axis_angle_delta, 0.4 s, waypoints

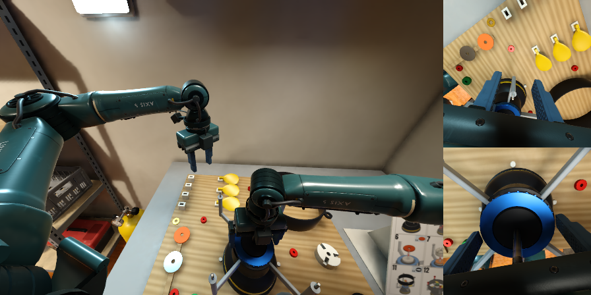R 333 21 151, 0 0 -100, 41 -91 0, 110. L 430 219 290, 0 0 -100, 88 -47 0, 46. Base. Camera 113 31 582, 79 30 -54, 35 -94 0

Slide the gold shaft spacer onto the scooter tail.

right position: 0.0 0.0 -0.9; rotation: 0.00 0.00 1.00 36.6
left position: 0.0 0.0 0.0
base: 0.0 0.0 0.0
